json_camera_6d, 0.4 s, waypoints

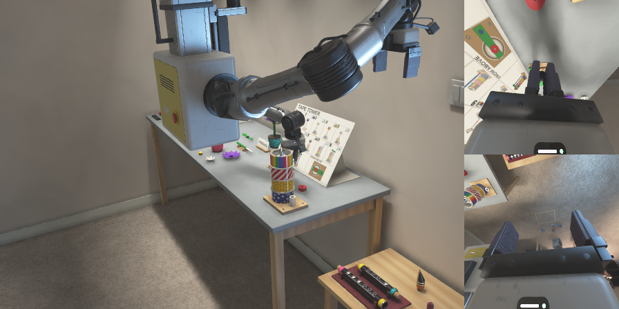R 419 -220 1075, 7 93 37, 42 31 -85, 94. L 261 11 1801, 6 86 51, -100 9 -4, 11. Base. Camera 834, -7 -93 -37
{"right": {"position": [0.419, -0.220, 1.075], "rotation": [0.907, -0.215, 0.363, 0.416, 0.312, -0.854], "gripper": 0.094}, "left": {"position": [0.261, 0.011, 1.801], "rotation": [0.078, 0.507, -0.858, -0.995, 0.092, -0.036], "gripper": 0.011}, "base": [0.000, 0.000, 0.000]}

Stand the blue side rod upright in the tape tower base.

{"right": {"position": [0.419, -0.220, 1.075], "rotation": [0.907, -0.215, 0.363, 0.416, 0.312, -0.854], "gripper": 0.094}, "left": {"position": [0.270, -0.032, 1.721], "rotation": [-0.288, 0.248, -0.925, -0.957, -0.044, 0.287], "gripper": 0.006}, "base": [0.000, 0.000, 0.000]}
